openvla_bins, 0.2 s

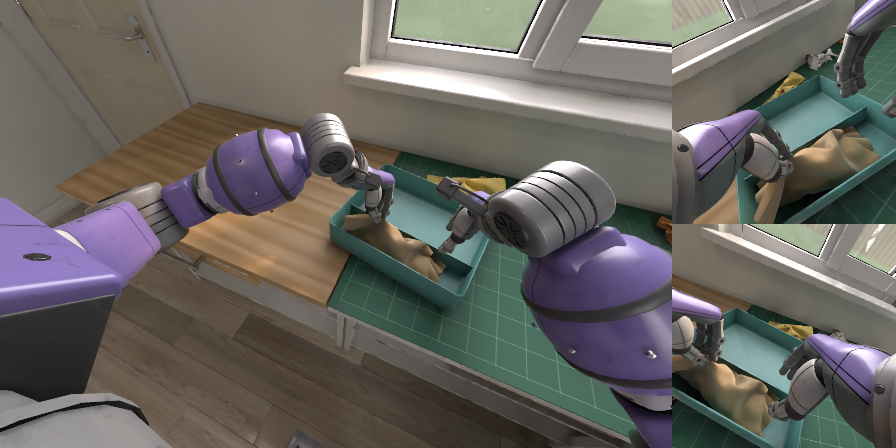R 204 23 457, -19 56 81, 56 -61 56, 43, tips 15 17 125, 21 75 126, 4 76 126, -13 76 121. L 90 -15 545, 12 77 63, -67 53 -53, 0, tips 16 -41 124, 22 -53 125, 3 -49 125, -13 -47 122. Base. Head 28 50. Camera 508, 0 -64 -77

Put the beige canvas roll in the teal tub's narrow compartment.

129 129 127 128 128 128 114 128 128 128 128 128 128 128 128 128 128 128 128 129 131 130 128 128 128 0 128 128 128 128 128 128 128 128 128 128 128 128 128 128 128 128 128
